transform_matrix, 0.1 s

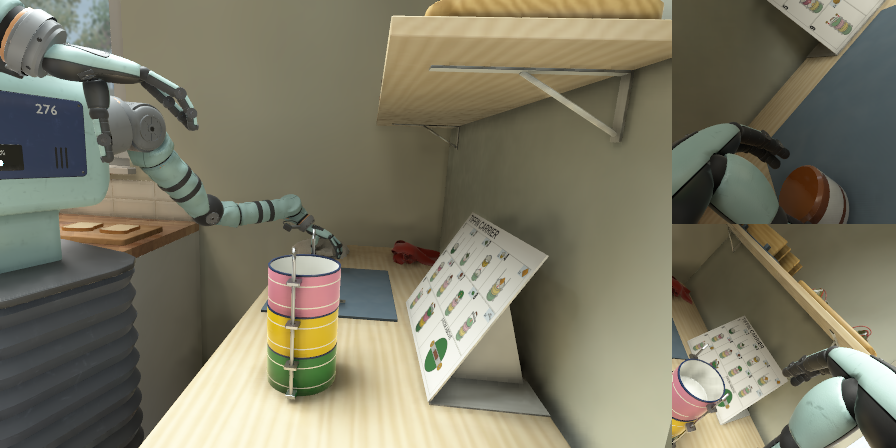R 382 -25 1267, 27 32 -91, 58 70 42, 81, tips 13 -10 103, 20 89 104, 5 90 105. L 262 742 918, 19 5 -98, -95 -26 -19, 68, tips 13 1 104, 20 -80 105, 5 -80 105. Base. Camera 768 -348 1259, -39 90 -19, 91 41 4
right matrix: -0.768 0.580 0.271 0.382 0.640 0.697 0.324 -0.025 -0.001 0.422 -0.907 1.267; gripper: 0.081; thumb: 0.013 -0.010 0.103; index: 0.020 0.089 0.104; middle: 0.005 0.090 0.105
left matrix: 0.267 -0.945 0.187 0.262 -0.964 -0.263 0.049 0.742 0.002 -0.193 -0.981 0.918; gripper: 0.068; thumb: 0.013 0.001 0.104; index: 0.020 -0.080 0.105; middle: 0.005 -0.080 0.105
base: 0.000 0.000 0.000

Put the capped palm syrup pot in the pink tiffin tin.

right matrix: -0.769 0.579 0.271 0.382 0.640 0.697 0.325 -0.026 -0.001 0.423 -0.906 1.267
left matrix: 0.269 -0.945 0.185 0.262 -0.963 -0.264 0.052 0.742 0.000 -0.193 -0.981 0.903
